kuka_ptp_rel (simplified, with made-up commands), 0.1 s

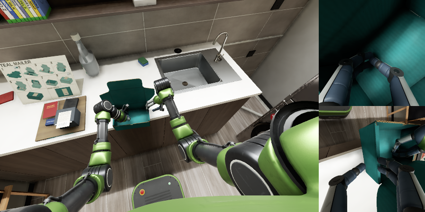R joints -7 17 90 -5 -108 -78, 569 -89 987, 6 57 -82, 9 82 57, 27, tips 0 -23 145, 12 22 147, -12 21 147. L joints -6 14 82 34 -100 35, 599 82 928, 46 -22 -86, -77 -58 -26, 0, tips 0 2 145, 12 -6 146, -12 -6 144. Torso joints 749. Base. Camera 99 -20 1742, 53 -14 -83, -26 -97 0

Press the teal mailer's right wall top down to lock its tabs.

R: PTP_REL {A1 0.03, A2 -0.02, A3 -0.66, A4 0.03, A5 0.66, A6 0.03}
R: GRIP(27.8)
L: PTP_REL {A1 -0.01, A2 0.07, A3 -0.13, A4 -0.01, A5 0.03, A6 -0.01}
L: GRIP(0.4)
